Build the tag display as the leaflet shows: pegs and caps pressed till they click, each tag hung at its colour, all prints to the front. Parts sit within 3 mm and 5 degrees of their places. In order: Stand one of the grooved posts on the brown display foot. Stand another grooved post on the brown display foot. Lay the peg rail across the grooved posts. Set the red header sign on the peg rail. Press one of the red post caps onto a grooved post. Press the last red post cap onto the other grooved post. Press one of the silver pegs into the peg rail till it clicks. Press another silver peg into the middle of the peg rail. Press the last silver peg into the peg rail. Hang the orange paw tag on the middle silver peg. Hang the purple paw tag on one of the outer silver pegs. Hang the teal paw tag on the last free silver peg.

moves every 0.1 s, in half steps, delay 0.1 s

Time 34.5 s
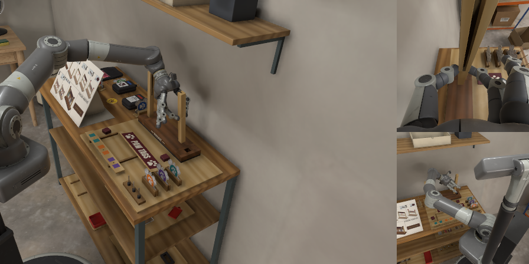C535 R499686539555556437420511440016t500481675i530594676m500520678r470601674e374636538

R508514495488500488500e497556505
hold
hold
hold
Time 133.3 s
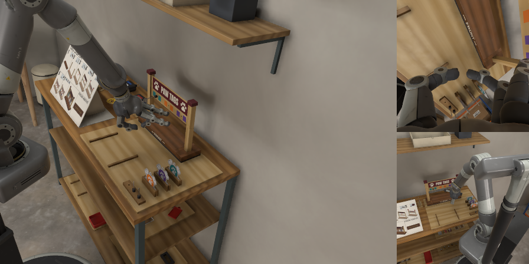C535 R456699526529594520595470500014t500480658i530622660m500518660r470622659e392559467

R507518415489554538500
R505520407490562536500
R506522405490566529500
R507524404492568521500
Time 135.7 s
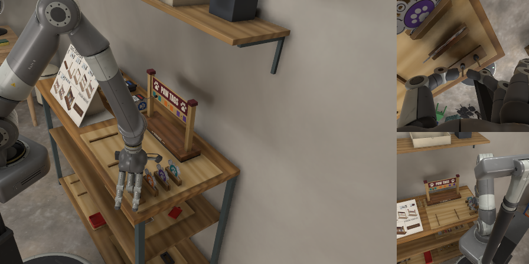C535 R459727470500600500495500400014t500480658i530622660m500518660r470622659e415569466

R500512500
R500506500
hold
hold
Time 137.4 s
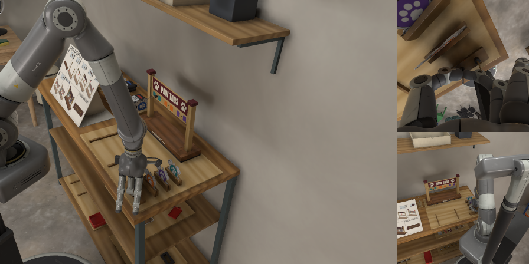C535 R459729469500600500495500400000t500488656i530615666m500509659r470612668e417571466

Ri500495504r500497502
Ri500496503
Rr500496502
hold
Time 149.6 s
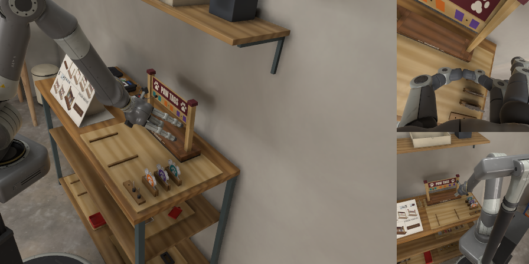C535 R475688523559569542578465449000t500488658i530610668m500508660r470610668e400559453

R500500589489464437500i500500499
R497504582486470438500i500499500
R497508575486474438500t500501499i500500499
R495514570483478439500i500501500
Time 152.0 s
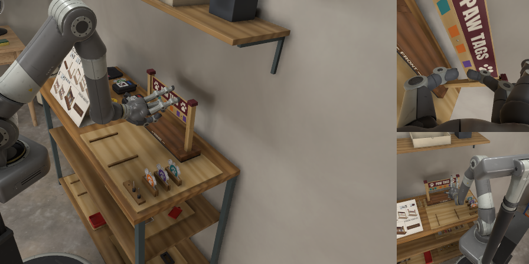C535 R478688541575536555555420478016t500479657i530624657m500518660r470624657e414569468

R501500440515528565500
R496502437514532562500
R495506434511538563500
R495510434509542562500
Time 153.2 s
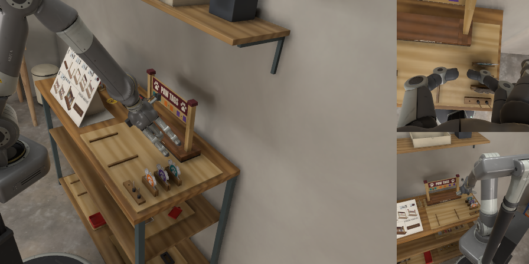C535 R474693508537589527559500419016t500479657i530624657m500519660r470624657e391557460

R486526431493548538500e508508528
R479532422488554539500e518512532
R473540413485556540500e529518534
R469552409484552535500e537522532
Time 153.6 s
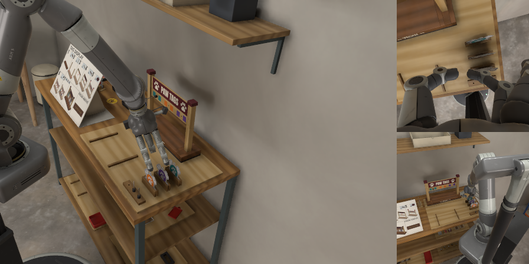C535 R469699492517598511525507403016t500479657i530624657m500519660r470624657e394559466

R465558411485542528500e540524527
R464560424489526519500
R469556439494514510500
R477542460
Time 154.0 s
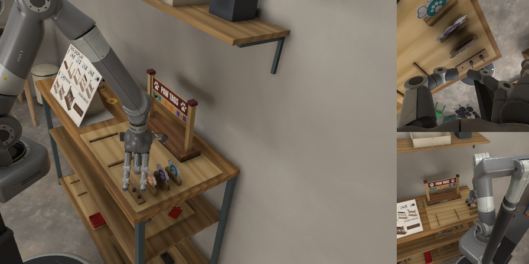C535 R462711474501600500497501400016t500479657i530624657m500519660r470624657e403564470

R486528477497502501500
R493514489
hold
R500500500
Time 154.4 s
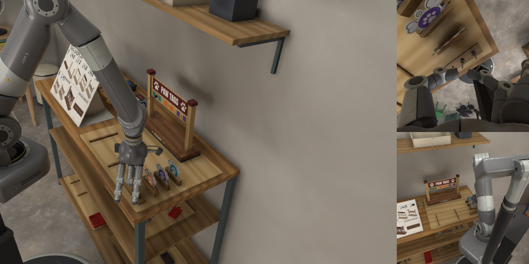C535 R459717469500600499495499400016t500479657i530624657m500519660r470624657e405565470

hold
hold
R499506502
R500514500503500499500
R500524500
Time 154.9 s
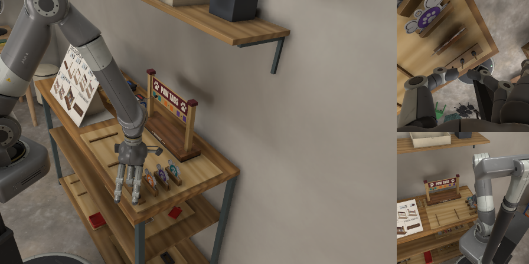C535 R459718470500600499495499400016t500479657i530624657m500519660r470624657e406565470

R500532500
R499536502
R500534500
R500528500
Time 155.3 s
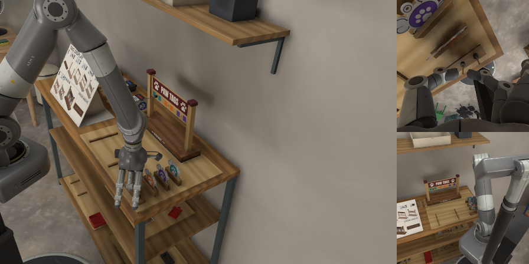C535 R459725470500600500495500400016t500479657i530624657m500519660r470624657e412569471

R500522500
R500514500
R498508499
hold
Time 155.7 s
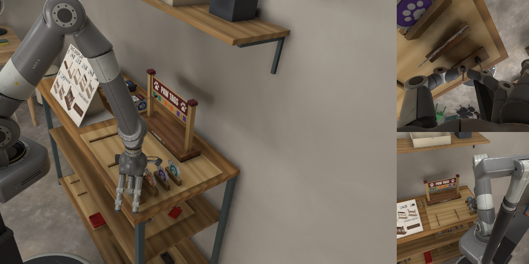C535 R459729470500600500495500400016t500479657i530624657m500519660r470624657e415571472

R500500500
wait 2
Rt500505500m500496500
Rm500495500
Rt500505500
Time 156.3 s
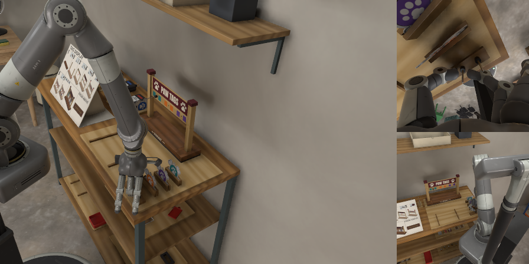C535 R459729470500600500495500400013t500481657i530624657m500517660r470624657e415571472

Rt500504500m500495500
Rm500495500
Rt500503500m500495500
Rt500504500m500495500
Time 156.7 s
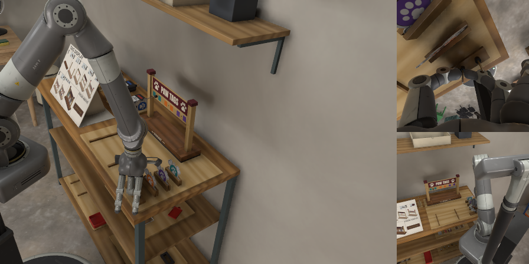C535 R459729470500600500495500400003t500485658i530624657m500511660r470624657e415571472

Rt500503498i500500501m500494496r500499501
Rt500512492i500497503m500479485r500497503
Rt500520484i500493506m500467472r500494505
Rt500523482i500490508m500465469r500492506
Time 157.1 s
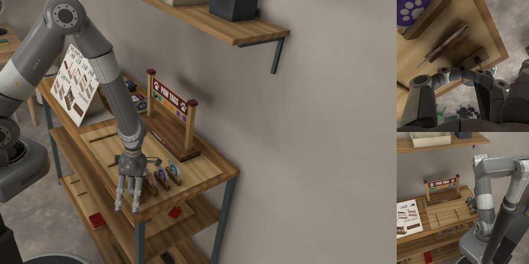C535 R459729470500600500495500400000t500488657i530623659m500509659r470623658e415571472

Rt500523483i500492506m500464469r500492506
Ri500496503r500492506
Ri500498501r500492505
Rm500463468r500492505
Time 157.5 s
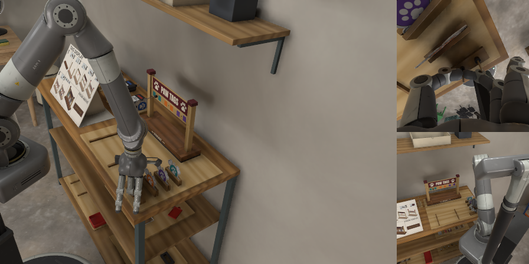C535 R459729469500600500495500400000t500489657i530608670m500509659r470613666e415571472

Ri500501499r500492505
Rr500493504
Rt500517488i500504498m500470478r500496502
Rt500506497i500502499m500488494r500502499
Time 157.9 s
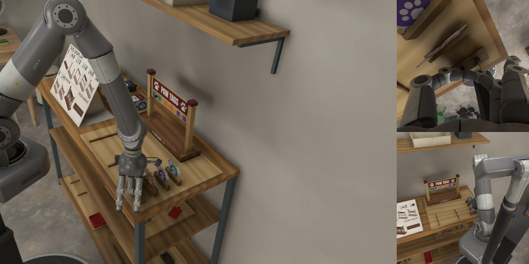C535 R459729469500600500495500400000t500489657i530603673m500509659r470604671e415571472

Rt500499500i500501500m500500501r500505497
Rt500498500m500502500
Rt500497499m500503499
Rt500496499m500503499
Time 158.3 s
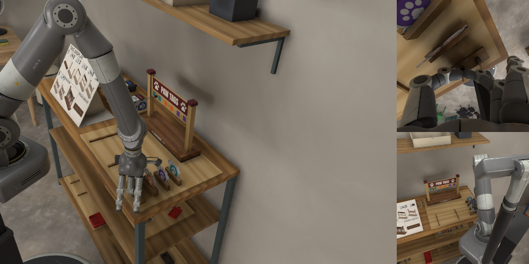C535 R459729470500600500495500400001t500486657i530604673m500511660r470607669e415571472

Rt500493500i500510494m500507500r500508495
Ri500514490r500512492
Rt500497501i500513491r500513491
Rt500499501i500512491
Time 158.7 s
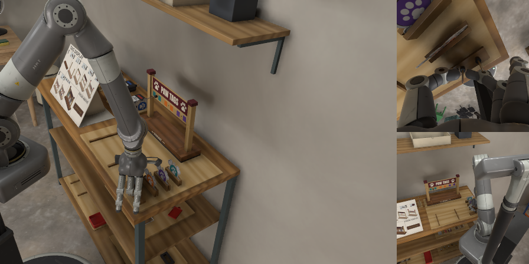C535 R459729470500600500495500400014t500480657i530614666m500517660r470617663e415571472

Ri500508493r500505496
Rr500503497
Ri500504496
hold
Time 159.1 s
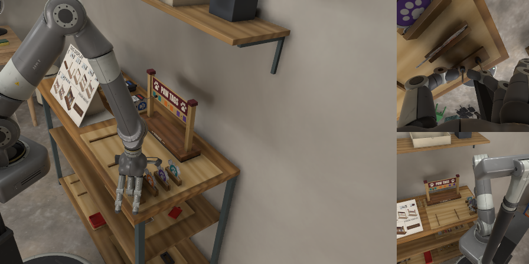C535 R459729470500600500495500400015t500480658i530621661m500518660r470623658e415571472

hold
R502500501r500501500
hold
hold
hold
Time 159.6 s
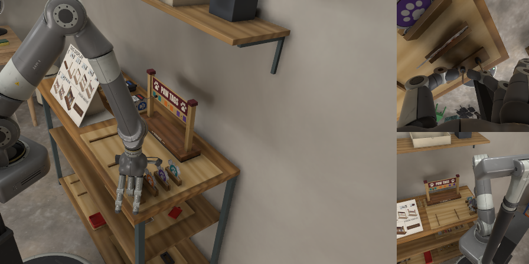C535 R459729470500600500495500400015t500480658i530621660m500518660r470626656e415571472

Rt500505500i500504497m500495500
hold
Rm500495500
Rt500504500m500495500
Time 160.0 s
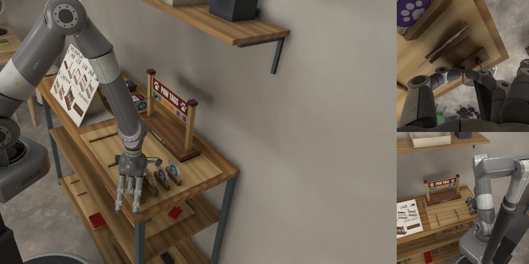C535 R459729470500600500495500400007t500484658i530624658m500514660r470625657e415571472

Rm500495500
Rt500504500m500495500
Rt500499500m500499500
Rt500508494i500497503m500486491r500498502
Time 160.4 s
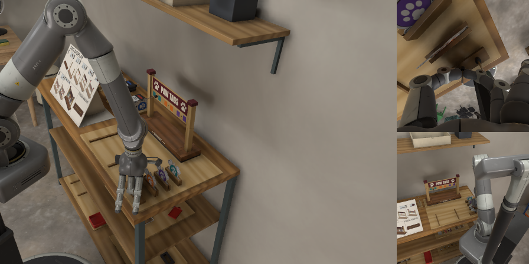C535 R459729470500600500495500400001t500486658i530625657m500510661r470625657e415571472

Rt500517487i500493506m500472478r500495505
Rt500524481i500493506m500465468r500491507
Rt500522483i500492506m500465469r500491507
Rt500523484i500492506m500464469r500492506
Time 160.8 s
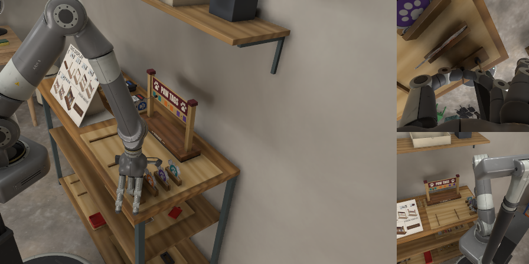C535 R459729470500600500495500400000t500489656i530617663m500509659r470616664e415572472

Ri500492506r500492505
Ri500492505r500492505
Rt500522483i500492505m500463468r500492505
Ri500493504r500492505
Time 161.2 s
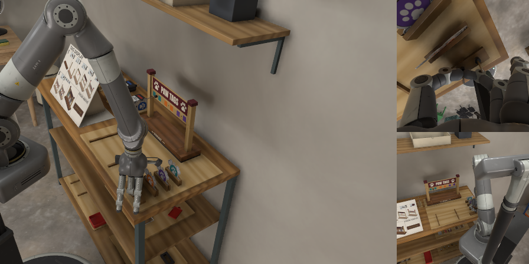C535 R459729470500600500495500400000t500489657i530607670m500509659r470607670e415571472

Ri500493504r500492505
R500498500
R500492500i500495502r500496502
R498480499
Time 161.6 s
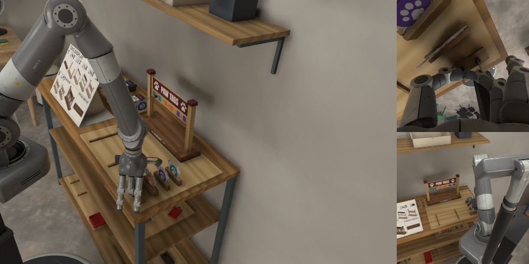C535 R459729470500600500495500400000t500489657i530600674m500509659r470599675e415571472

R497466498i500496502m500463467
R498450503502496497500i500496502r500499500
R504434512504488493500
R512424523508478486500r500498501
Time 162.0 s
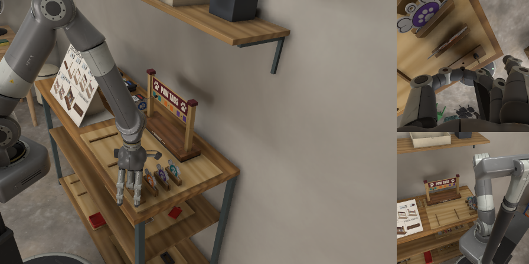C535 R459718471503600502500502400000t500489657i530595676m500509659r470597676e405564468

R520422540510466480500
R528428559511458474500
R531436577512452468500
R529446583512450465500
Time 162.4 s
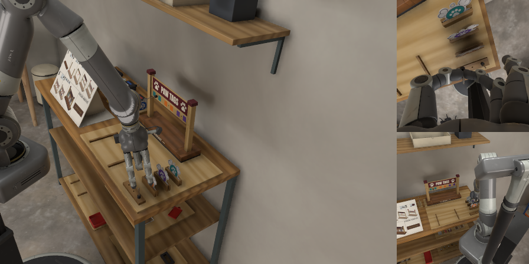C535 R465702483520597514531507405000t500489657i530595676m500509659r470596676e392557459

R529452583509452461500
R523464570506460466500
R514478550505472477500
R509486538503482483500
